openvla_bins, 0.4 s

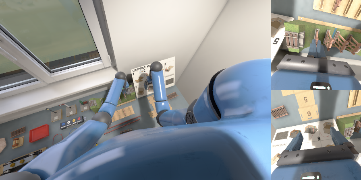R 132 -36 852, 0 49 87, -93 32 -18, 94. L -102 19 907, 0 49 87, -93 32 -18, 5. Base. Camera 919, 0 -49 -87

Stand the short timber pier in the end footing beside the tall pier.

128 128 128 128 128 128 255 128 132 135 128 128 128 1 128 128 128
